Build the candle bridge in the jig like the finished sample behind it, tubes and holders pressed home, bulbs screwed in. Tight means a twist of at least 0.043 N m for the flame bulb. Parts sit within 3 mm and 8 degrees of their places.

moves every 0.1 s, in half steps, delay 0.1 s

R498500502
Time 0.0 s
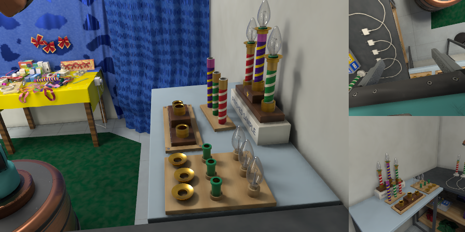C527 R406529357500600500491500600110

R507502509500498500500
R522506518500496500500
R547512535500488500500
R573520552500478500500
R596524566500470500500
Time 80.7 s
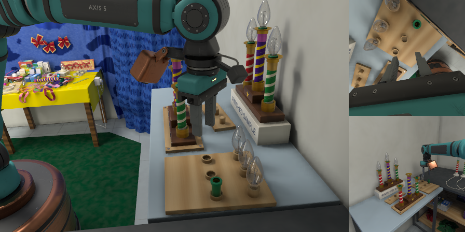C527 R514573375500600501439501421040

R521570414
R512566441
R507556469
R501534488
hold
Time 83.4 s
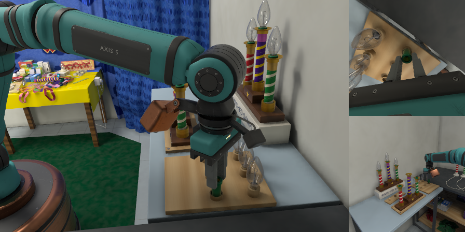C527 R518593360500600501437501422024

R497402510
R496384522
R490378537
R486384557
R482394577
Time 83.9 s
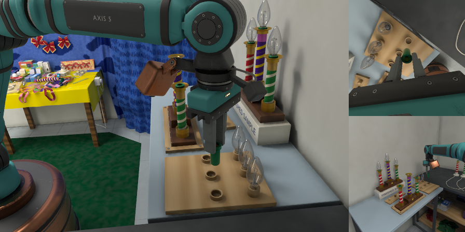C527 R517572364500600501437501422024

R478410596
R475426610
R472438618
R471446624
R473448626
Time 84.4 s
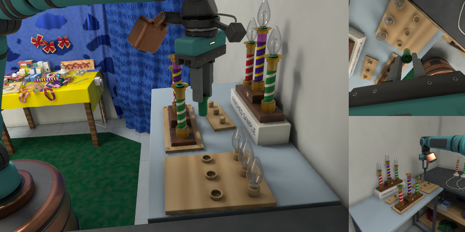C527 R512554385500600500437500422024

R473450626
R473452626
R471452626
R471452626
R471450626
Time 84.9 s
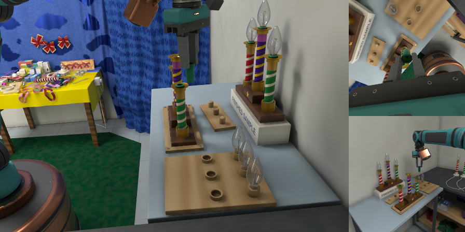C527 R507544411500600500437500422024

R471452626
R471452626
R472458620
R475466608
R482484581
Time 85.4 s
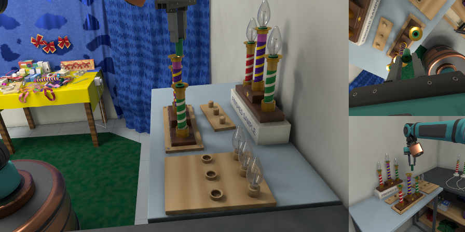C527 R501534436500600500437500422024

R489498553
R491506527
R495504514
hold
hold
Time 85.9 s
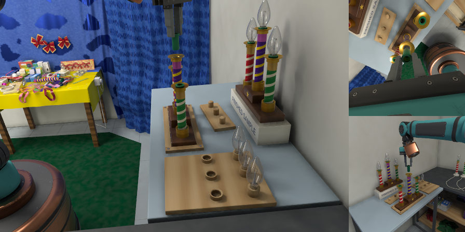C527 R500534445500600501437501422024

hold
R498512502
R498522502
R498528502
R498530502
R498530502
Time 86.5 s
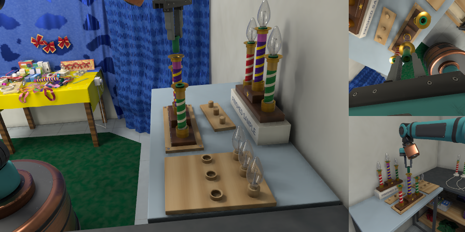C527 R500536445500600501437501422024

R498532502
R498536504
R498538504
R498536504
R498532502
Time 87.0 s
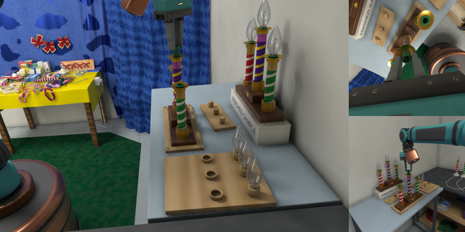C527 R500543445500600501437501422024

R498524502
R498516502
R498516502500500502500
hold
hold
R498508502
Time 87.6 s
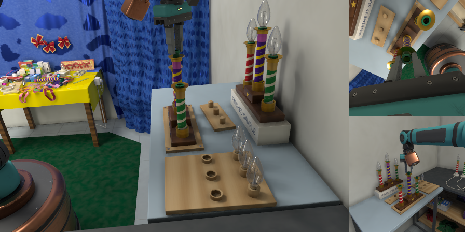C527 R499546445501600501437501422024

R498504502500500502510
R498502502500500502508
hold
hold
R498496502
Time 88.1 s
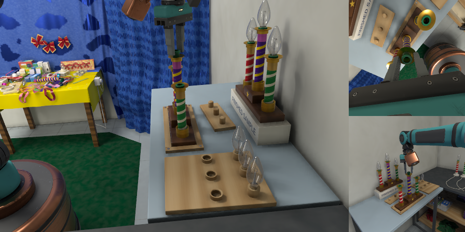C527 R500546445500600501437500422032

R498488502
R498480502
R498480502
hold
hold
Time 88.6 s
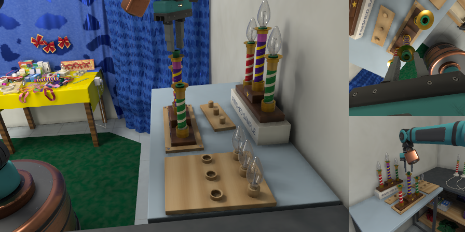C527 R499543445500600501437500422032

hold
R498500504498500500482
hold
hold
hold
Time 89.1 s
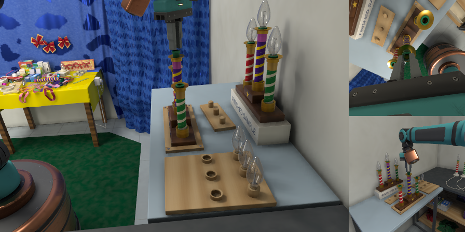C527 R500543445500600500437500422014

R498504500
R498512502
R498518502
R498520502
R498524502
R498530502500500500500
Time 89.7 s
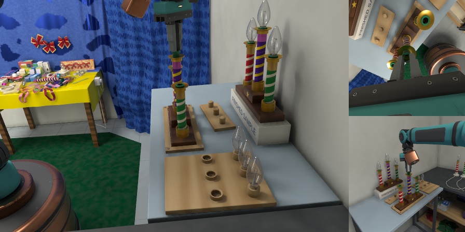C527 R500544445500600500437500422014

R498538502
R498534502
R498532502
R498532502
R498534502
